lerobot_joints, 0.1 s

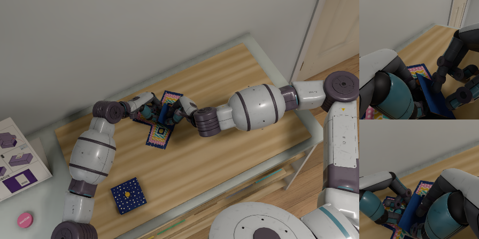R joints 126 42 -92 121 47 -71 138, 758 11 72, 25 63 -74, 82 -55 -19, 6, tips 21 42 153, 23 81 157, 9 54 93. L joints 106 38 -64 87 102 -64 6, 803 34 36, -37 -37 -85, -72 70 1, 0, tips 24 -46 152, 24 -71 154, 9 -54 91. Torso joints 289. Base. Camera 124 154 1342, 43 -12 -90, -44 -89 -9
{"right_j1.pos": 126.0, "right_j2.pos": 41.7, "right_j3.pos": -91.8, "right_j4.pos": 120.7, "right_j5.pos": 46.6, "right_j6.pos": -71.5, "right_j7.pos": 138.4, "right_grip.pos": 5, "right_thumb_x.pos": 21.1, "right_thumb_y.pos": 41.8, "right_thumb_z.pos": 153.1, "right_index_x.pos": 22.6, "right_index_y.pos": 81.3, "right_index_z.pos": 156.8, "right_middle_x.pos": 8.6, "right_middle_y.pos": 54.4, "right_middle_z.pos": 92.7, "left_j1.pos": 105.8, "left_j2.pos": 38.2, "left_j3.pos": -64.3, "left_j4.pos": 86.7, "left_j5.pos": 102.0, "left_j6.pos": -63.9, "left_j7.pos": 6.2, "left_grip.pos": 0, "left_thumb_x.pos": 23.7, "left_thumb_y.pos": -45.7, "left_thumb_z.pos": 152.2, "left_index_x.pos": 24.3, "left_index_y.pos": -70.8, "left_index_z.pos": 154.4, "left_middle_x.pos": 8.8, "left_middle_y.pos": -54.0, "left_middle_z.pos": 91.1, "t1.pos": 288.6, "forward.pos": 0.0, "left.pos": 0.0, "turn_left.pos": 0.0}

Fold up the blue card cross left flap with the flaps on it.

{"right_j1.pos": 129.4, "right_j2.pos": 41.6, "right_j3.pos": -91.4, "right_j4.pos": 120.4, "right_j5.pos": 55.2, "right_j6.pos": -76.5, "right_j7.pos": 133.6, "right_grip.pos": 6, "right_thumb_x.pos": 21.3, "right_thumb_y.pos": 42.1, "right_thumb_z.pos": 153.4, "right_index_x.pos": 22.2, "right_index_y.pos": 84.2, "right_index_z.pos": 156.3, "right_middle_x.pos": 8.6, "right_middle_y.pos": 54.3, "right_middle_z.pos": 93.5, "left_j1.pos": 105.5, "left_j2.pos": 38.2, "left_j3.pos": -64.5, "left_j4.pos": 86.7, "left_j5.pos": 101.7, "left_j6.pos": -63.7, "left_j7.pos": 5.8, "left_grip.pos": 1, "left_thumb_x.pos": 21.2, "left_thumb_y.pos": -41.9, "left_thumb_z.pos": 153.1, "left_index_x.pos": 23.6, "left_index_y.pos": -73.7, "left_index_z.pos": 155.3, "left_middle_x.pos": 8.8, "left_middle_y.pos": -54.1, "left_middle_z.pos": 90.7, "t1.pos": 288.4, "forward.pos": -0.1, "left.pos": -0.1, "turn_left.pos": 0.0}
